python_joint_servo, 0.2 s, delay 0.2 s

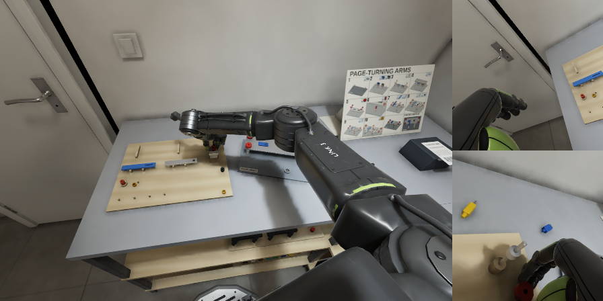R joints 80 20 -96 68 50 -90 112, 610 -189 38, 0 0 -100, 50 -86 0, 19, tips 15 30 124, 23 63 125, 7 64 125, -9 41 57, -21 41 52. L joints -1 120 34 124 106 -71 50, 378 274 375, 0 0 -100, -100 0 0, 96, tips 15 12 123, 21 -106 124, 4 -106 125, -13 -107 122, -28 -104 102. Torso joints 400. Base. Head -23 46. Camera 97 -30 571, 64 -27 -72, -39 -92 0
right.servo_j([1.391, 0.347, -1.683, 1.178, 0.871, -1.577, 1.961])
right.gripper.move(0.019)
right.move_thumb(0.015, 0.030, 0.124)
right.move_index(0.023, 0.063, 0.125)
right.move_middle(0.007, 0.064, 0.125)
right.move_ring(-0.009, 0.041, 0.057)
right.move_little(-0.021, 0.041, 0.052)
left.servo_j([-0.023, 2.100, 0.596, 2.168, 1.842, -1.233, 0.870])
left.gripper.move(0.096)
left.move_thumb(0.015, 0.012, 0.123)
left.move_index(0.021, -0.106, 0.124)
left.move_middle(0.004, -0.106, 0.125)
left.move_ring(-0.013, -0.107, 0.122)
left.move_little(-0.028, -0.104, 0.102)
torso.move(0.400)
base.move(0.000, 0.000, 0.000)
head.move(-0.400, 0.798)

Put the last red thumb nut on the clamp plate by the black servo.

right.servo_j([1.457, 0.384, -1.681, 1.244, 0.917, -1.625, 1.950])
right.gripper.move(0.004)
right.move_thumb(0.016, 0.038, 0.122)
right.move_index(0.023, 0.060, 0.124)
right.move_middle(0.006, 0.059, 0.123)
right.move_ring(-0.010, 0.042, 0.056)
right.move_little(-0.021, 0.042, 0.050)
